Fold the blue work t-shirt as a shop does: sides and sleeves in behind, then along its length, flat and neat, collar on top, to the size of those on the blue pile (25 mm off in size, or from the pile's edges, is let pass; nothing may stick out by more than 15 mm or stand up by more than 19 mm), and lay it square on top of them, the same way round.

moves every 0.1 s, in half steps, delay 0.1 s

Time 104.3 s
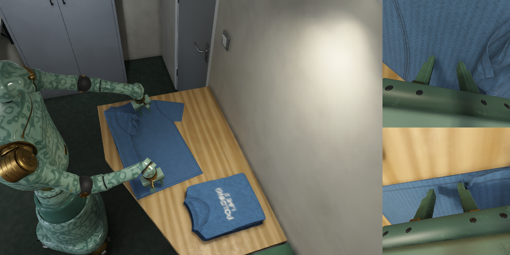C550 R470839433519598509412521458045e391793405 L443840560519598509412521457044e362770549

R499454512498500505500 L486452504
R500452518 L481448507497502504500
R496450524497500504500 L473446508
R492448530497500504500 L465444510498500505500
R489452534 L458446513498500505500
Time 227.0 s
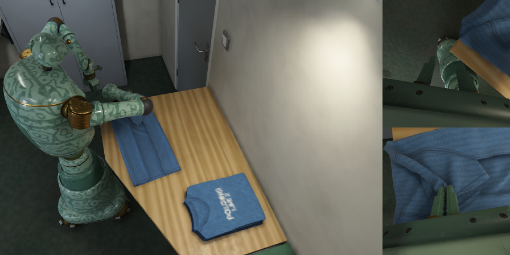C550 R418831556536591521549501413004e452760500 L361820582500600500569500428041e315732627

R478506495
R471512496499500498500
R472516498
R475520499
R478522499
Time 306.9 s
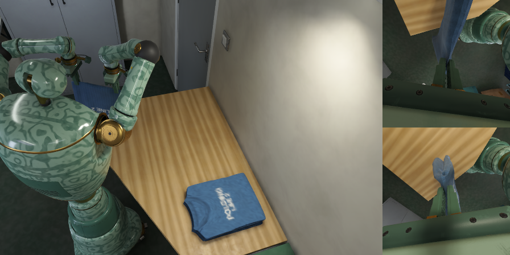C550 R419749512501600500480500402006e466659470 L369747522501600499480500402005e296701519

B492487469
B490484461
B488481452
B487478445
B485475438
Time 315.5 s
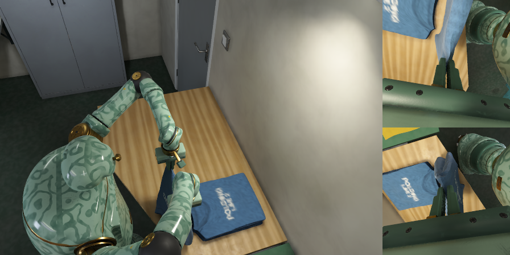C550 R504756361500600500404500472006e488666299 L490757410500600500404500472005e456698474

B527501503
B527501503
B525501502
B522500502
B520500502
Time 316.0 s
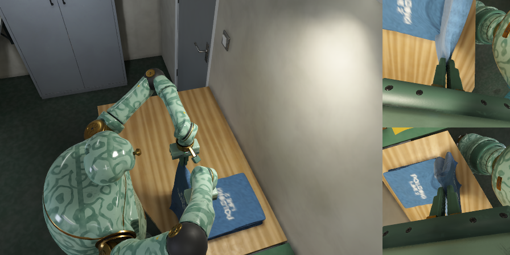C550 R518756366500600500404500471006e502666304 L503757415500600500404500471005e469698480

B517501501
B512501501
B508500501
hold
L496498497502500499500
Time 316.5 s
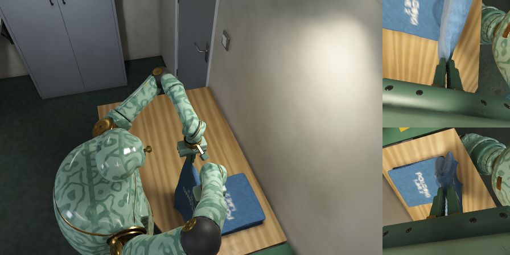C550 R525756369500600500404500470006e510666307 L509757418500600500405500470005e476698482

hold
hold
hold
hold
hold
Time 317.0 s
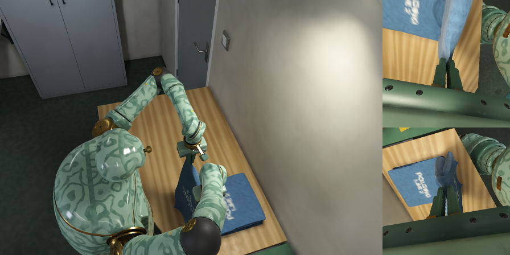C550 R525756369500600500404500470006e510666307 L509757418500600500405500470005e476698482

hold
hold
hold
hold
hold
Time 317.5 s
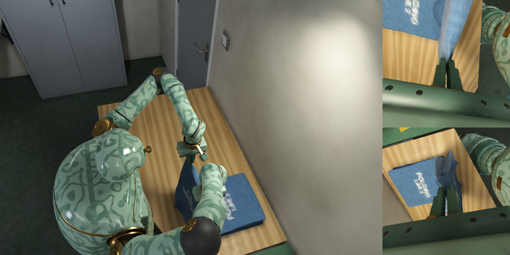C550 R524756369500600500404500470006e510666307 L509757417500600500405500470005e476698482

hold
hold
hold
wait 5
B502500500
B506499500
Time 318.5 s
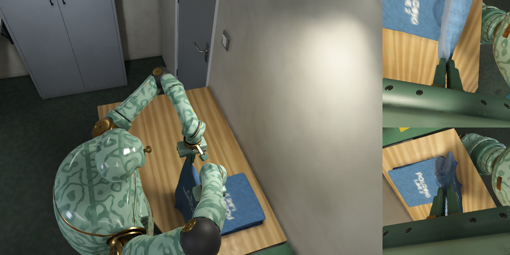C550 R524756369500600500404500470006e510666307 L509757417500600500405500470005e476698482

B512499500
B518498500
B521498500
B522498500
B521498500
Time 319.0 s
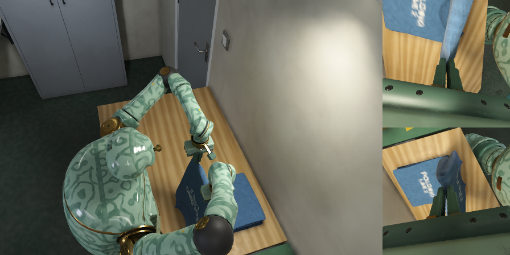C550 R533756371500600500404500470006e518666309 L518757419500600500405500470005e483698484

B519498500
B514499500
B507499500
hold
hold
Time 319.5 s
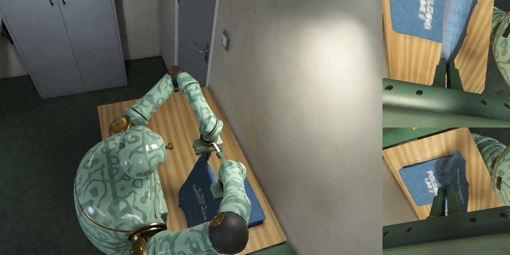C550 R540756372500600500404500470006e526666310 L525757421500600500405500470005e491698485

hold
hold
hold
hold
hold
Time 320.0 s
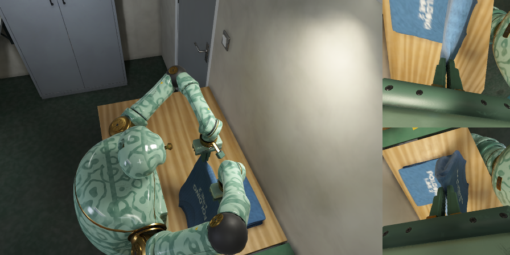C550 R540756372500600500404500470006e526666310 L525757421500600500405500470005e492698485

hold
hold
hold
hold
hold
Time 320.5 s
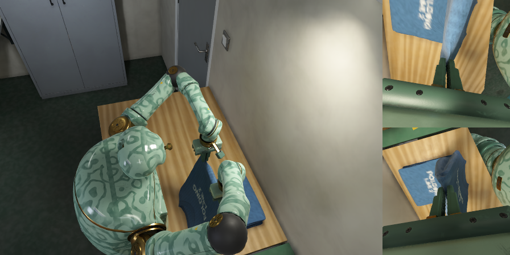C550 R540756372500600500404500470006e526666310 L524757421500600500405500470005e491698485

hold
R508506503 L508506503
R519512507 L519512507
R527516510 L527516510
R530518512 L530518512
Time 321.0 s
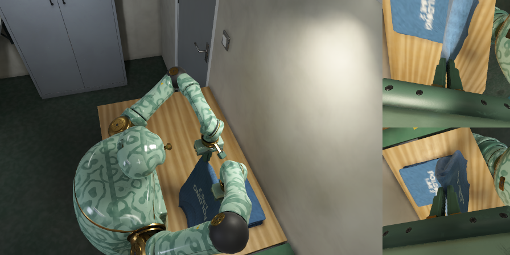C550 R542758373500600500404500470006e527667311 L527759421500600500405500470005e492699485

R532522511 L530522512
R534524511 L533526513
R536528512 L535528512
R537530513 L537528513
R537530513 L537530513
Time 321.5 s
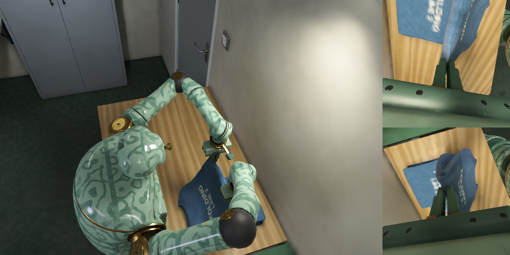C550 R552765376499600500405499470006e534672316 L536766425499600500405500470005e495705485

R537532513501500497500 L537532513
R537534513 L536534512501500497500
R538534511501500497500 L536534512500500496500
R536534512503500496500 L536534512500500496500
R534532511502500495500 L534532511502500495500
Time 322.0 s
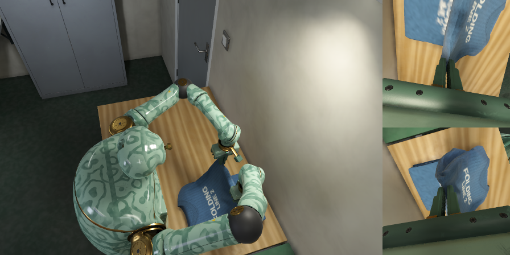C550 R562774379501600500405501470006e540680321 L547775428501600500405501470005e499713484

R531532510502500495500 L531532510502500495500
R531532510502500495500 L529532510502500495500
R528530509502502495500 L527530510502500495500
R526528508 L524526509
R519524507502500495500 L520524506500502496500
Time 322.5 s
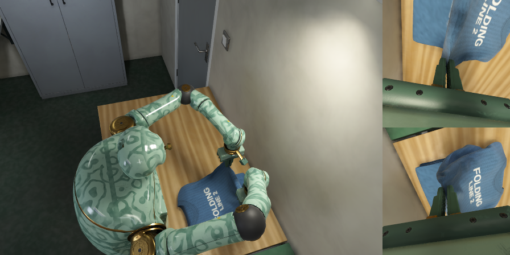C550 R571783382504600501405505470006e545687326 L555784431504600502405505470005e502720482

R515520504 L515520504500502496500
R508510503 L508510503501500497500
hold
hold
hold
hold
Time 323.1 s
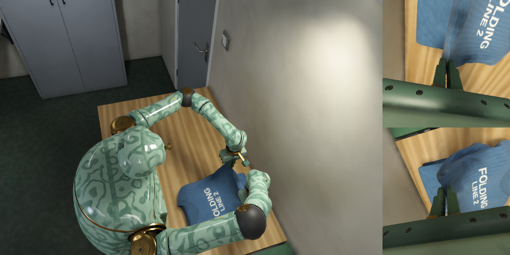C550 R574787383507600502405507470006e546691327 L558787432506600502405507470005e503723481

hold
R511500504 L509500505501500497500
R521500508501502497500e508516498 L519502508
R529504510502502495500e513524498 L529506510500500496500
R532508511502500495500e511524504 L532508511502500495500
R533510513502500495500 L532510511502500495500
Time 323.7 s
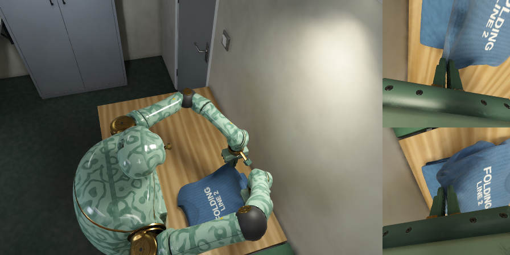C550 R578788385508600502405508471006e548694327 L562788433508600502405508470005e504724480

R532512511502500495500 L532512511501500493500
R532516511501500493500 L532516511501500493500
R531520510501500493500e510530506 L529520510502500495500
R528524509502500495500e514540502 L528522509504500494500
R525528506502502495500e512538503 L526528508502500495500
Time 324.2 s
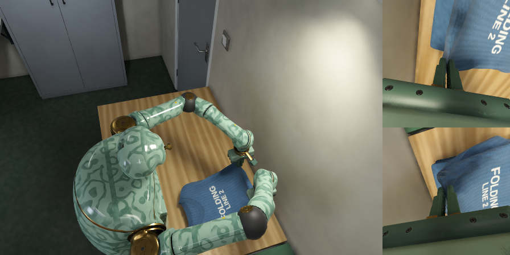C550 R587792388513599503405513470006e550701330 L571792436512599504405513470005e506728477

R522530505502502495500e508530507 L521530508502502495500
R519530507502500495500e505526511 L517530508502500495500
R514528507e502522510 L513528505502500495500
R510524502503500496500e503516507 L510524502
R506512499 L505514502
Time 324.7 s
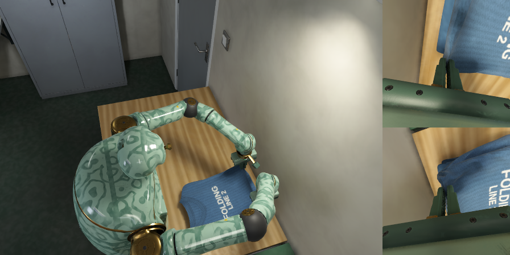C550 R592800390516599504406516471006e553710333 L577801438516599505406517470005e508734474

R500504500
hold
hold
hold
hold
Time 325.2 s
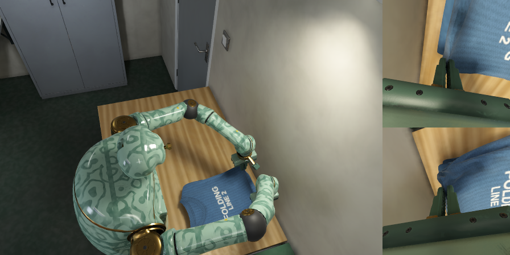C550 R593802390517598505406518471006e553711333 L578802438517598505406518471005e508735473

R501496497
R502496499
hold
hold
hold
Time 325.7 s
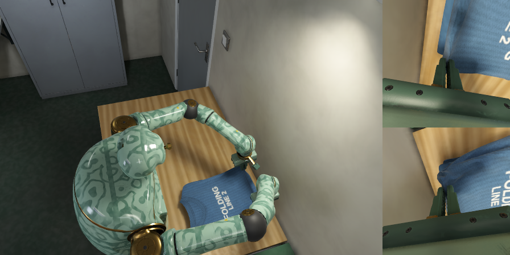C550 R594802390517598505406518471006e553711333 L578802438517598505406518471005e508735474

R504508503 L504506503
R508518507499500498500 L508514507501500497500
R511526510 L511522510
R512528512501500497500e503534512 L514528511500500496500
R513532509502500495500e505540506 L513532509
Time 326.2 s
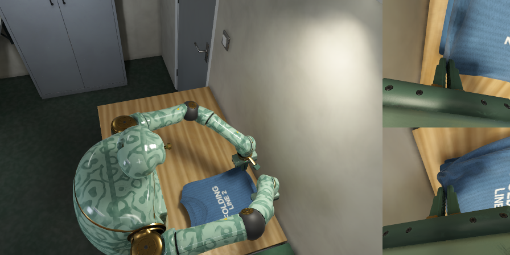C550 R596806391517598505406518471006e553715335 L580806440518598505406518470005e508737473

R515534508e503542505 L513534509503500496500
R514536507e500540509 L512534507503500496500
R512538506501500497500e498534514 L512538506
R512538506503500496500 L512536506500500496500
R511536504 L508536503
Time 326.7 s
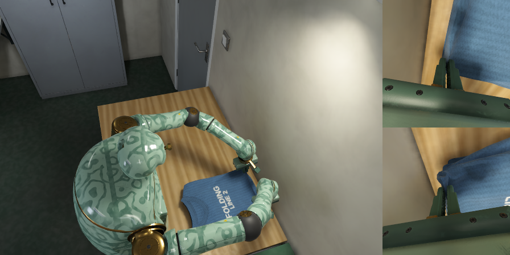C550 R599816394520598506407520471006e553726338 L583816442520598506407521471005e509743469

R507534501501500497500e498542501 L508534503501500497500
R507532501 L505532502
R507530501501500497500 L505528502501500497500
R503524501 L504524503
R500514500 L501512502
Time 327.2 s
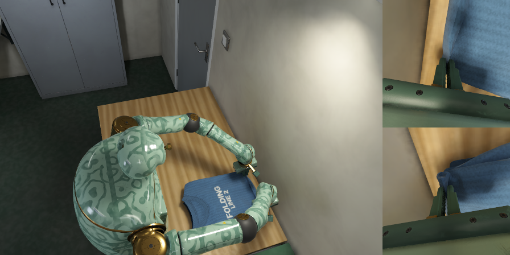C550 R602825394521598507407522471006e552736340 L585825443522597506407522470005e509749465

hold
hold
hold
R500500500499500498510 L503500501502500499510
R503496501500500496512 L504496500503500496513
R503496501502502495500 L504496500504500494500
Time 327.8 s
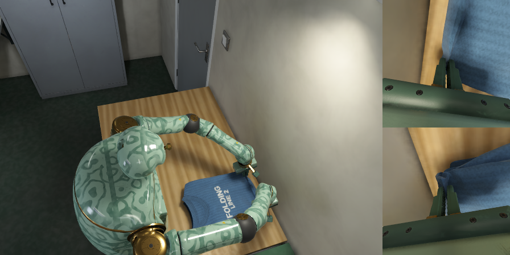C550 R602826394522597507407523470014e552737340 L586826443522597507407523471005e509749465

R504494500503502492500 L503496501503500492500
R507494501504500489500e503496488 L504496500504500489500
R508498503505500487500 L508496503503500488500
R510500502505500487500e503502488 L511498504503500488500
R512498503503500488503e503506492 L512502506504500489503
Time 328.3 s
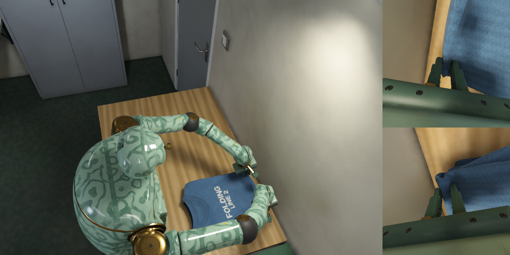C550 R603825395530595509409532472018e553735338 L587825443530595510410532471018e508749467

R511500504504500489500e502508495 L513502505504500489500
R512500506505500491497e500508496 L512500503504500489500
R512500506502500495500e497512499 L511498504503500492497
R510498502499500498504e498512501 L509498505501500497500
R504486500499500503500 L505488502499500503504
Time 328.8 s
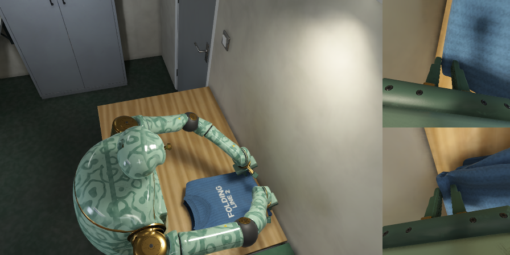C550 R607825396538592512412540473018e553737337 L591825444539591513413541473018e508750467

R497474499500500504500 L499474498498500505506
R492464497498500505500 L491462495497500508500
R487460495497500508505 L487458495498500510503
R483456497496500511500 L484458494498500510500
R480456494497500512503 L481456493496500511503
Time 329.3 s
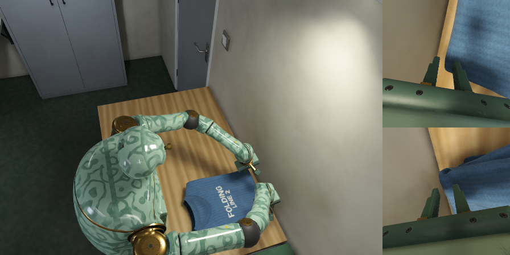C550 R606818395534593510411536472027e554733335 L590818444533594511411535472027e509746468

R474456492497500512500 L476456491494500512500
R469456490495500513503 L471454490495500513503e498466514
R464456488495500513500 L464456488495500513500e497464517
R458456487495500513503 L458458487495500513503
R451460485495500513500 L453460485496500515500
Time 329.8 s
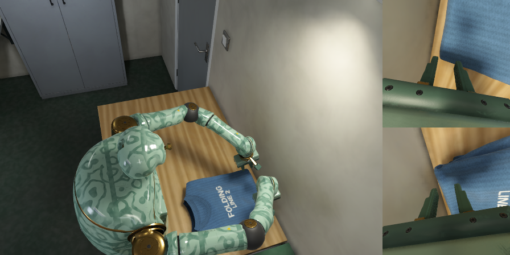C550 R599806393523597507407525471033e555725330 L583806442524597507408525471033e508738473

R448464483495500513503 L449462482496500515503
R445468482496500515500 L444468480495500513500
R442470481496500515503e498466481 L442470481495500513503
R439474483495500513500e495456489 L440474482496500515500
R438478481494500512500e491448495 L440478480495500513500e495486509
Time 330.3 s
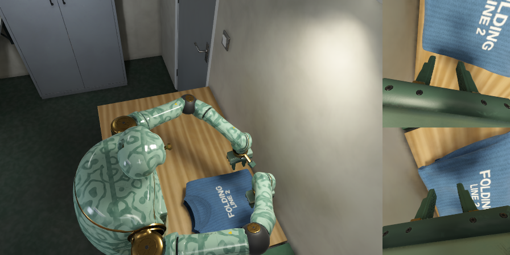C550 R585797389511599504405512471042e555715324 L569797437512599504405513470042e505731478

R440482480494500512500e488448499 L440484480497500512500e490484516
R443486483496500511504e487452500 L445486482496500511504
R448490483496500511500e486458504 L450488484496500511500
R456490486497500508500e488466503 L457490485497500508500
R473494490498500505500e494482501 L472496491
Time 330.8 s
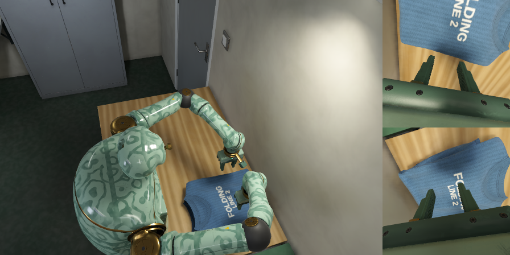C550 R570793384502600500405502470046e552702323 L554792433502600501405502470046e502726483

R489498496 L490498498
hold
hold
hold
hold
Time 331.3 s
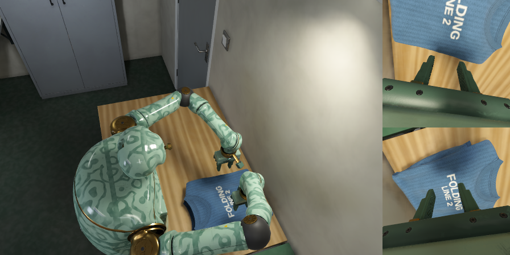C550 R566792383500600500405500470046e551700323 L551792432500600500405500470046e501725483

R484498494e494484501 L481498502
R470500488e486468504 L461500507
R457500483e480458509 L448500511
R452500483e477456513 L442498514
R457500483e477458513 L448498511
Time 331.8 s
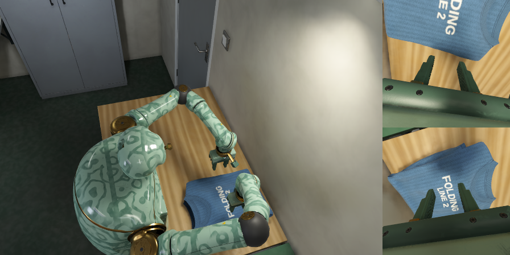C550 R561792381500600500405500470046e548694324 L544792433500600500405501470046e497725488

R464500484e479466512 L455500508
R480500490e488482508 L473500504
Re496494502
R499498498
hold
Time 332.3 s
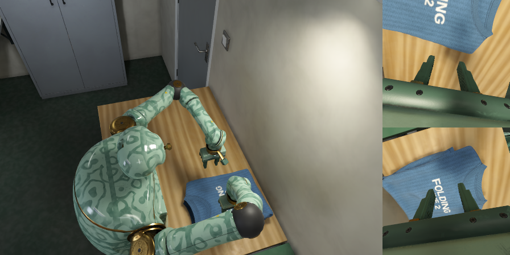C550 R553792378500600500405500470046e544687327 L535792435501600500405501470046e492724493

hold
hold
R498500501
R499500503
hold
hold
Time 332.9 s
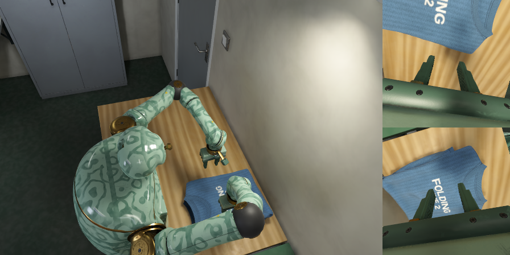C550 R553792378500600500405500470046e544687327 L535792435500600500405500470046e492724492

hold
L501504506493500499505
L503510516485500496511
L504514522479500492500
L505516524476500491508
L507520525473500490500
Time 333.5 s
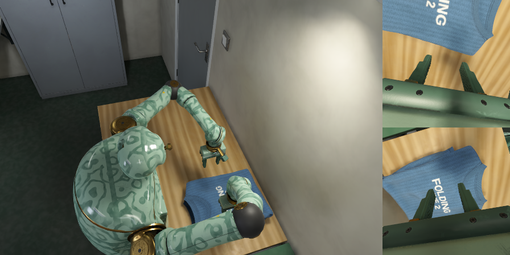C550 R553792378500600500405500470046e544687327 L536794438503600490405500470057e486728497

R499500498 L507522525472500491509
L507526525471500490500
L509528524468498489508
L511532524466498489500
L512534521465500488509
